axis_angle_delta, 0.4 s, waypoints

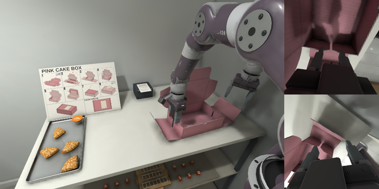R 497 -206 1013, 14 0 -99, -72 -68 -11, 80. L 517 127 940, 0 0 -100, -100 -5 0, 46. Base. Camera 33 424 1418, 82 -22 -53, -26 -96 -1

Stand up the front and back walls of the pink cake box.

right position: 1.1 -4.4 -0.9; rotation: 0.13 -0.08 -0.99 36.3; gripper: 8.4
left position: 0.1 0.0 -0.7; rotation: -0.38 -0.69 0.62 0.3; gripper: 4.6
base: 0.0 0.0 0.0
